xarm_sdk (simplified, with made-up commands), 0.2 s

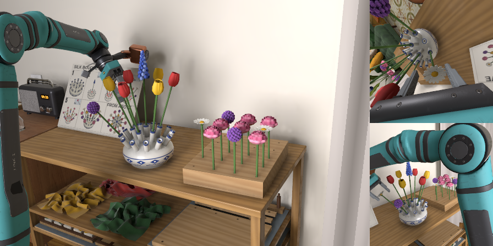R 128 623 208, 53 -21 -82, -63 54 -55, 66. Base. Camera 740 -611 570, -28 90 -34, 96 28 -6
arm.set_servo_cartesian([128.0, 623.4, 208.1, -145.9, 8.8, -124.7])
arm.set_gripper_position(510)
base.move(0.0, 0.0, 0.0)

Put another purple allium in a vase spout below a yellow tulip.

arm.set_servo_cartesian([123.8, 632.4, 225.7, -145.9, 8.9, -124.7])
base.move(-0.1, 0.1, 0.0)
